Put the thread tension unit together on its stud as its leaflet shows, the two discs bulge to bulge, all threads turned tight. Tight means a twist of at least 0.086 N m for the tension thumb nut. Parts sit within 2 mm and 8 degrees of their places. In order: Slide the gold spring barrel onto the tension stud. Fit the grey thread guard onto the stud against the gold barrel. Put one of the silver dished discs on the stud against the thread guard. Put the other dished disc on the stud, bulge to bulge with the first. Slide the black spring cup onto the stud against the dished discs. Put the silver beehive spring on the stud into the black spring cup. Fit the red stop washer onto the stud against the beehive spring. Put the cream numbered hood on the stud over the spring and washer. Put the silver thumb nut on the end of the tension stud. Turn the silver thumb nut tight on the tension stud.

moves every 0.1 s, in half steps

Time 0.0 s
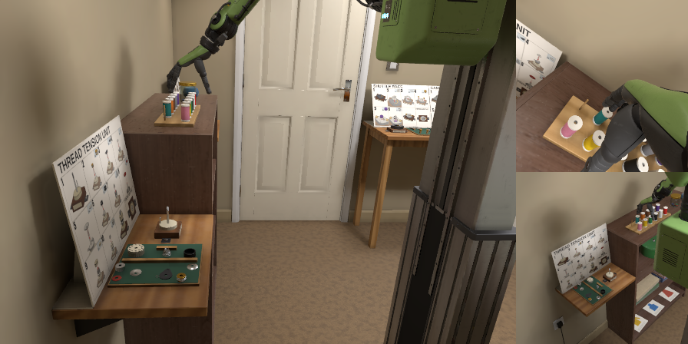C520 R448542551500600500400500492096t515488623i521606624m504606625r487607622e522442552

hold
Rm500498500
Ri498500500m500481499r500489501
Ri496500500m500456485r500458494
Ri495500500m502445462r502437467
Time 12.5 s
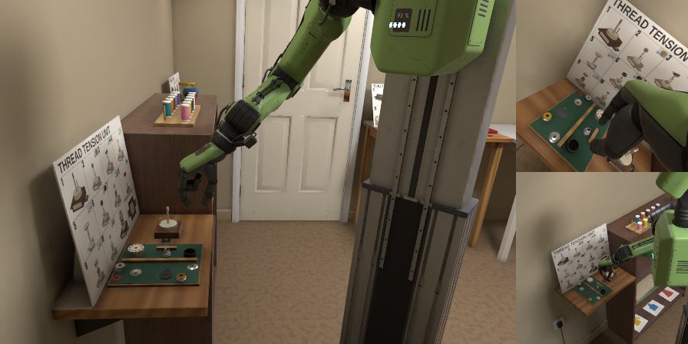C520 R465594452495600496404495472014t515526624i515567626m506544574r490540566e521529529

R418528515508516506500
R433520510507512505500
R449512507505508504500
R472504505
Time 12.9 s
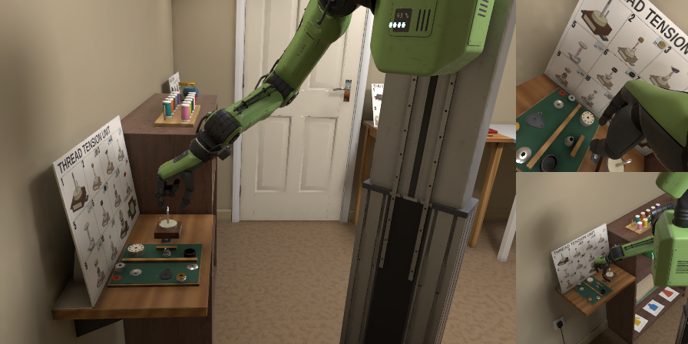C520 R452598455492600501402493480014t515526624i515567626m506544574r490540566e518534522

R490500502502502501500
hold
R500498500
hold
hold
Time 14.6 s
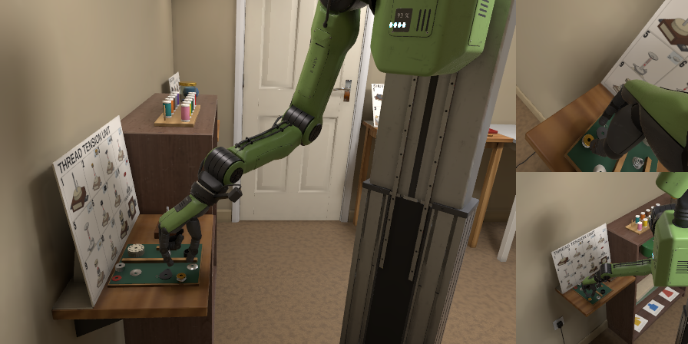C520 R462616425501600495408499462014t515526624i515567626m506544574r490540566e531554493

hold
hold
R502518501
R503534499501500498500
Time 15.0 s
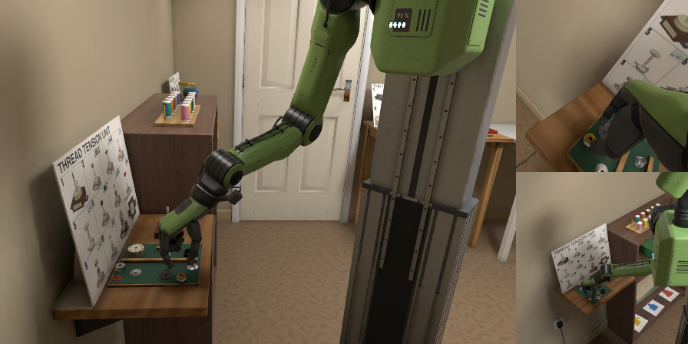C520 R463618425502600495408500462014t515526624i515567626m506544574r490540566e531554493

R503536499499500497500
R500528500
R500522500
R500518500
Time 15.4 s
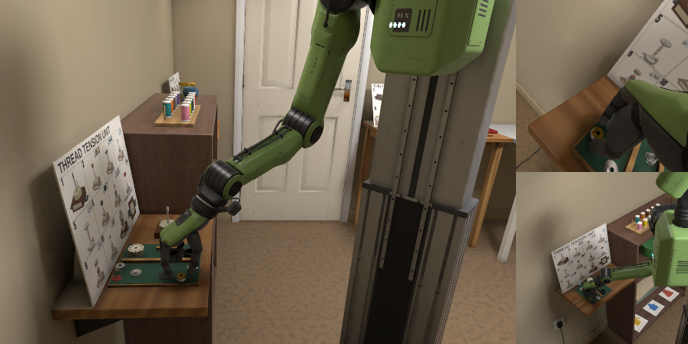C520 R463624425503600495408501462014t515526624i515567626m506544574r490540566e532555491

R500512500
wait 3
R500502500
hold
hold
R500500500
R500498500t500505500i500496500
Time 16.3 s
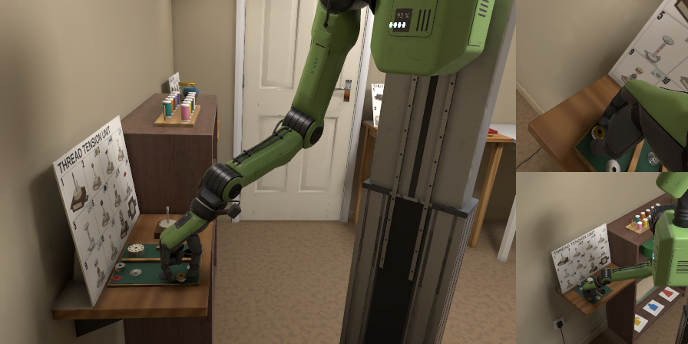C520 R463625425503600494408501462014t515526624i515567626m506544574r490540566e531555490

Rt500506500i500495500
R500498500t500506500i500494500
Rt500505500i500494500
Rt500500499
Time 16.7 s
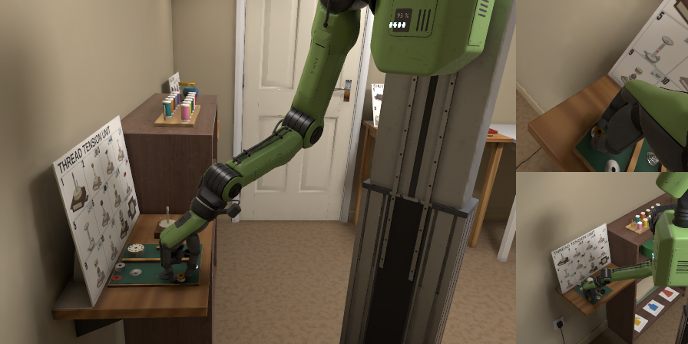C520 R463625425503600494408501462006t515532625i515562626m506544574r490540566e531555490

Rt501504498i501495498m500500499r500500499
Rt501506498i501495498m500500497r500500497
Rt501508498i501495498
Rt500507499m500500497r500500497
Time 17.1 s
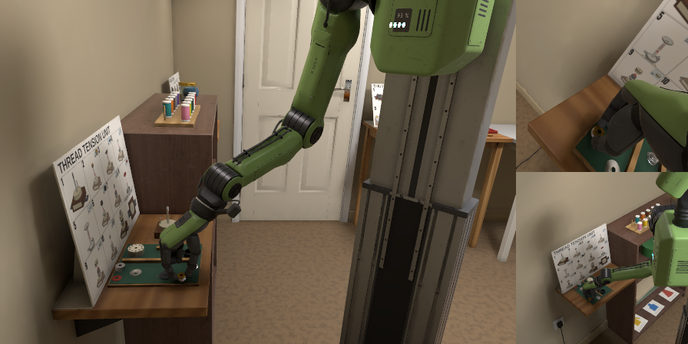C520 R463625425503600494408501462005t515532624i516561625m506544571r490540563e531555490

Rt500506499m500500497r500500497
Rm500500497r500501498
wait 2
Rt501510497i501491497m500500498r500501498
R500498500t502513497i502488497m500500497
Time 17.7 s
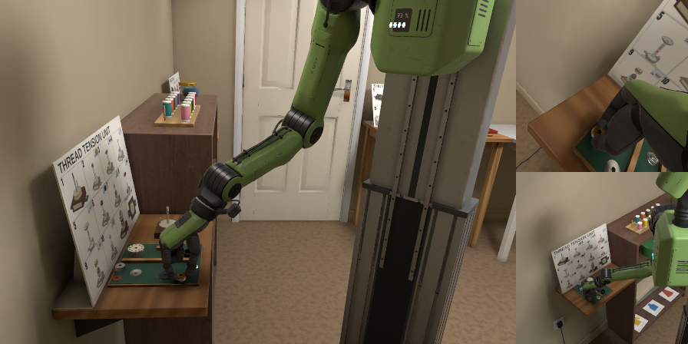C520 R463625425503600494408501462005t515532624i516561625m506544568r490541560e531555490

R500492500r500501497
R500484500i502488496m500500497
R500474500r500501498
R500468500502500501500
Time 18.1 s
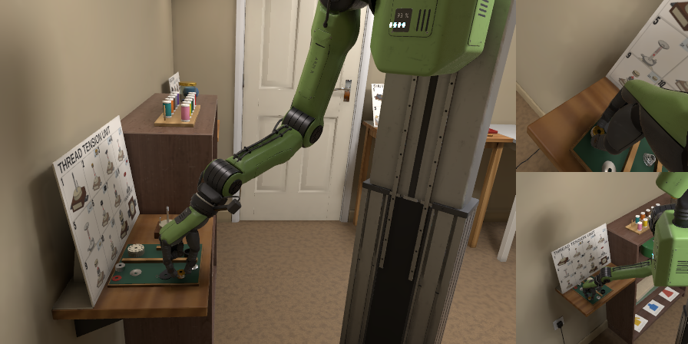C520 R463622425503600495408500462005t515533625i516561626m506544564r490543557e531555491

R500478500t501512496m500501498r500501499
R501492498500500500500
hold
hold
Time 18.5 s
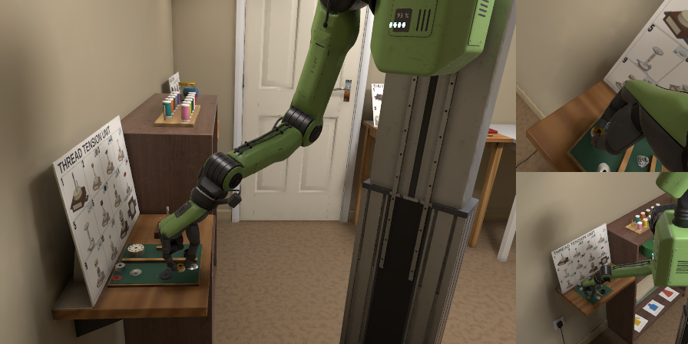C520 R463619425502600495408500462005t515533624i516561625m506545563r490544556e531554492

R495492517501508498500
R488482538500518496500
R480472557500528496500
R476468566500534496500
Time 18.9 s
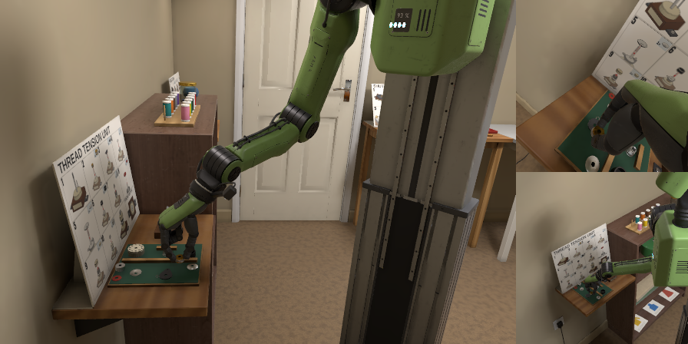C520 R460615432504600495404502473005t515533624i516561625m506545562r490544556e529552498

R475466570502536496500
R476466568503538497500
R476466568503538499500
R476468566504538502500
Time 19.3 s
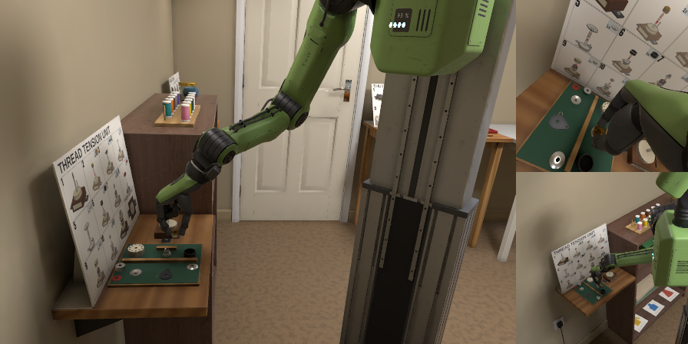C520 R455608447504600494400504501005t515533624i516561625m506545562r490544556e523546508

R477472564504536502500
R477476560503536503500
R479484559503538503500
R481488555503538503500
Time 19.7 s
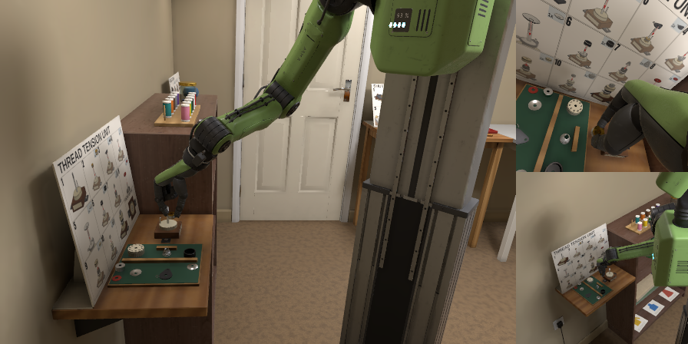C520 R451604460501600495404502528005t515533624i516561625m506545562r490544556e518540515

R483492551503538503500
R483496549503538503500
R481498549502536505500
R482500547502536505500
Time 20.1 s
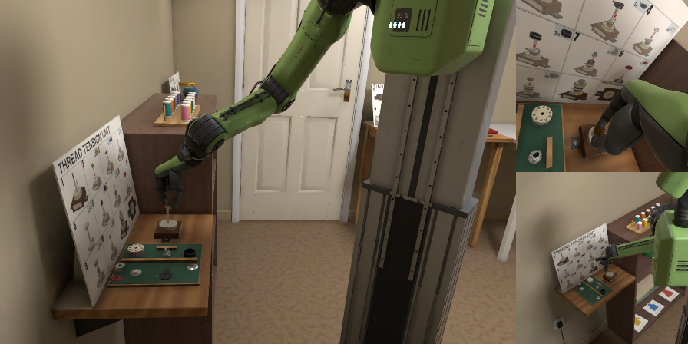C520 R448603469498600497414500551005t515533624i516561625m506545562r490544556e515537516

R485500546501536507500
R486500542501534507500
R491510531500524504500
R495518517500514500500
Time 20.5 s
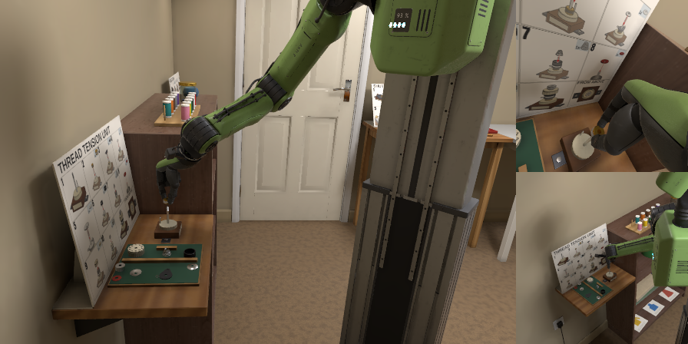C520 R444604479492600498430496571005t515533624i516561625m506545562r490544556e513537516

R498514510500506500500
R498504504500502500500
hold
hold
R501502498
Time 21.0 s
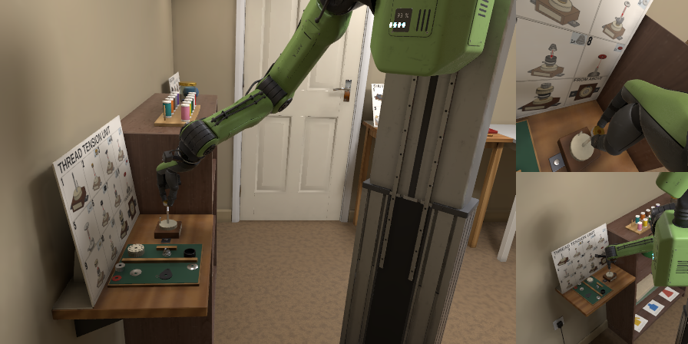C520 R444606480493600499432496574005t515533624i516561625m506545562r490544556e513537515

R501506498
R501508498498500499500
R500510500
R500510500
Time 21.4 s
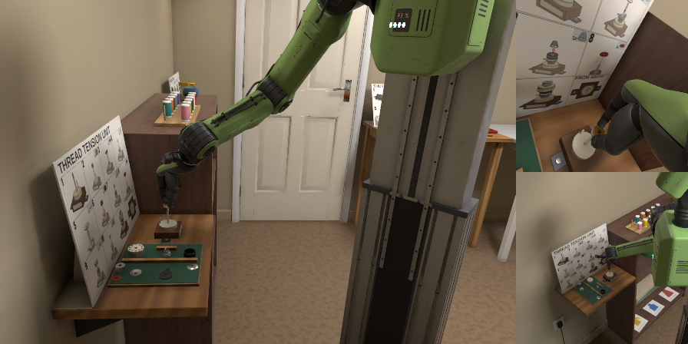C520 R444607480493600498432497573005t515533624i516561625m506545562r490544556e513538515

R500508500
R501504498500500500500
hold
R500500500500500500500
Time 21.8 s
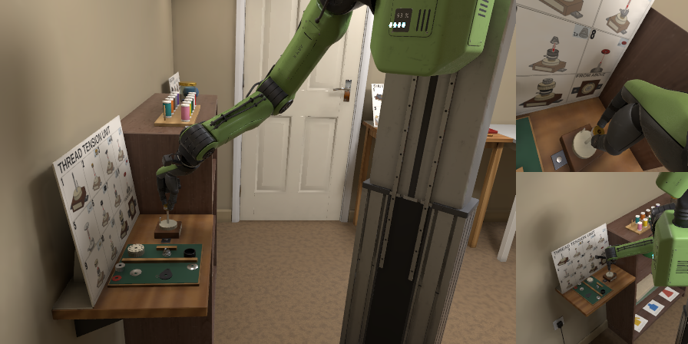C520 R444609480494600497432498574005t515533624i516561625m506545562r490544556e513538514

hold
R500504500
R500516500498500499500
R501530498497500497500
R500538500497500497500
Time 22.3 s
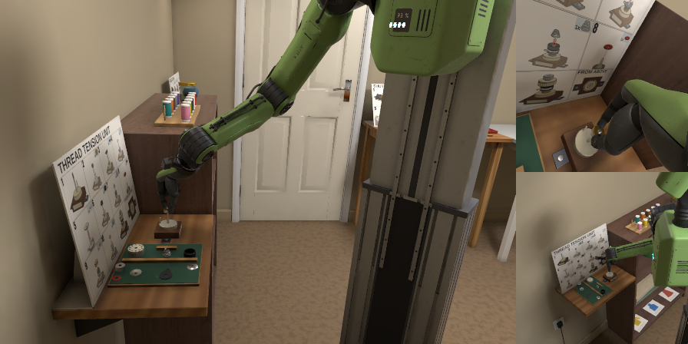C520 R444612480495600496432500574005t515533624i516561625m506545562r490544556e514540513

R500538500497500497500
R500532500497500497500
R500524500
R500512500498500499500
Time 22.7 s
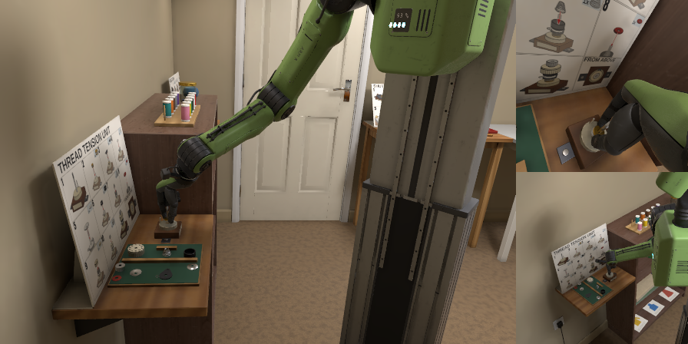C520 R444619480498600494432503574005t515533624i516561625m506545562r490544556e515542509

hold
hold
Rt502509497i501491497
Rt500503499i500497499
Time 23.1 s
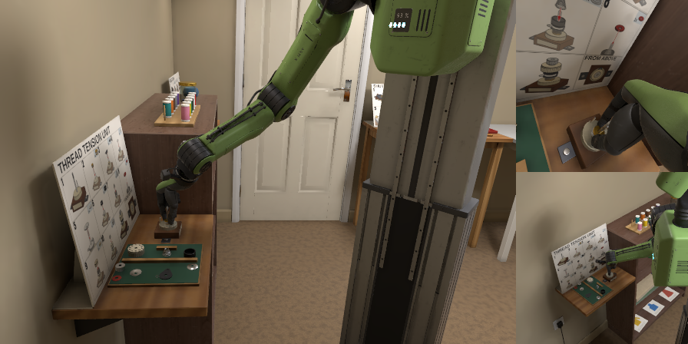C520 R444619480498600493432503574005t515533624i516561625m506545562r490544556e515542509

Rt500499500i500501500
Rt500498500i500502500
Rt500497500i500503500
Rt500496500i500504500
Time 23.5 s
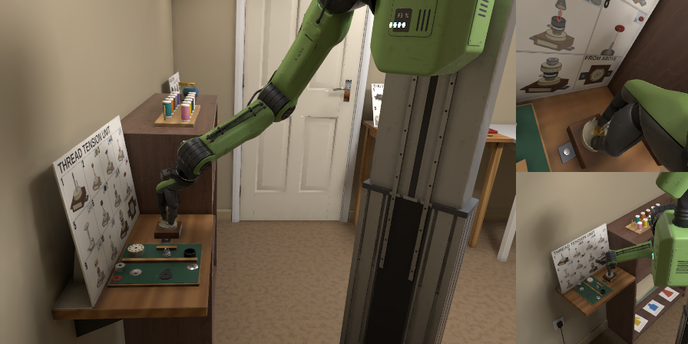C520 R444619480498600493432503574009t515530624i516564626m506545562r490544556e515542509

Rt500496500m500499505r500498504
Rm500499504r500499505
Rm500500506r500499505
Rm500500503r500499505
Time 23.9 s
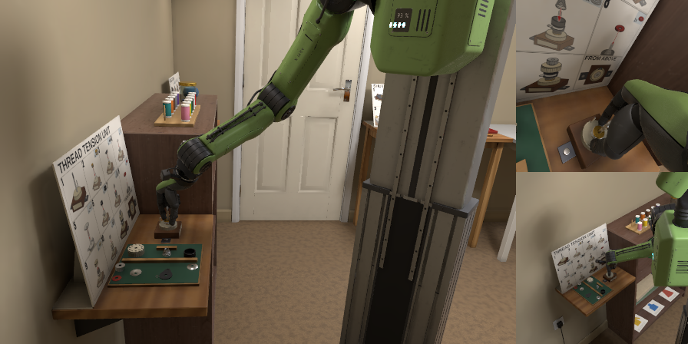C520 R444619480498600493432503574014t515527624i516567626m506544567r490542561e515542509

hold
Rm500500502r500499503
Rm500500502r500499502
Rm500500502
Rm500500502
Ri499500500m500500502
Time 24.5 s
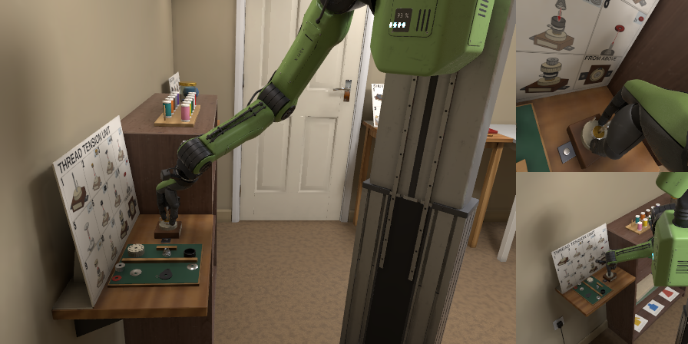C520 R444619480498600493432503574014t515527624i516567626m507544571r490540566e515542509

Rt500496501i499506501
Rt500484502i499518502m500500502
Rt500473501i500530500
Rt500470499i500530497
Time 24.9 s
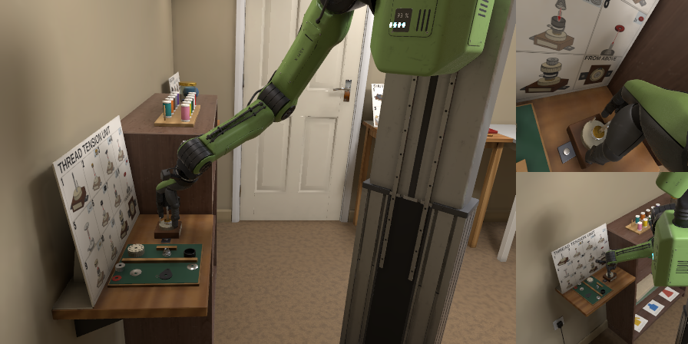C520 R444619480498600493432503574046t515506626i514592627m507544573r490540566e515542509

Rt500476497i501520496m500500501
hold
hold
hold
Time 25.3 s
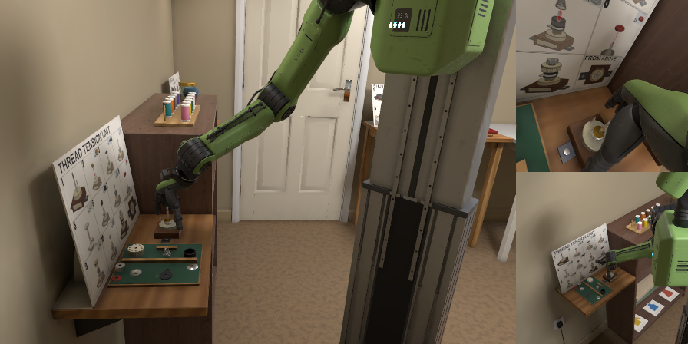C520 R444619480498600493432503574071t515489623i515606624m507544574r490540566e515542509

R500478500504500502500t500507501i500496501
R501456498505500504500t500515501i499489502
R502444496506498507500t500515499i500489501
R503446493505494504500t500511494i500487495
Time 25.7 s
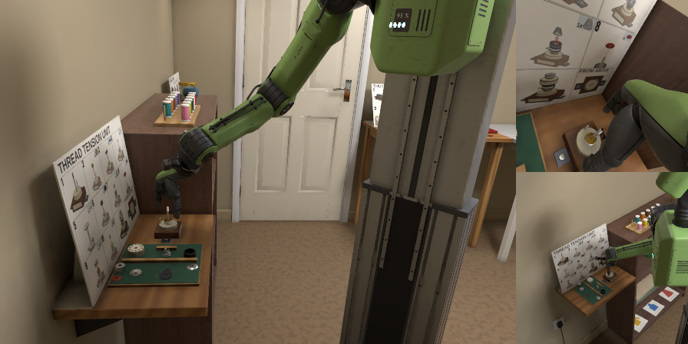C520 R444610480494600497432499573050t515504624i515594625m507544574r490540566e514539513

R505464478504484500500t500511487i500489491
R506484466502474496500t501510485i501487483
R507498457501468494500t501511488i501489487
R509504454499464493500i501490492
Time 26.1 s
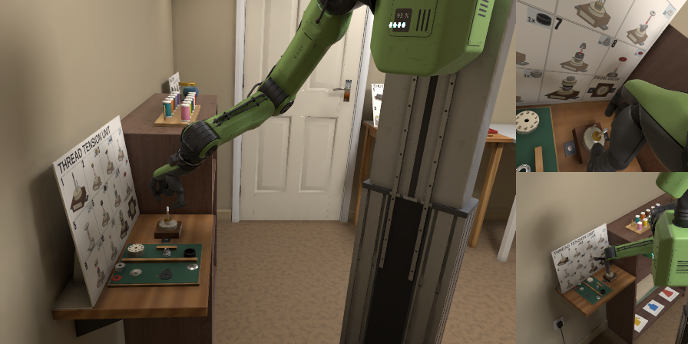C520 R445607474497600497421500561030t516516609i516578610m507544574r490540566e514539514

R508508451498464495500t500503498i500497498
R508510451498464495500t500503499i500498499
R510512452500466496500t500504499i500497499m500500499r500500499
R510514450500466496500t500502500i500497500m499500500r500500501
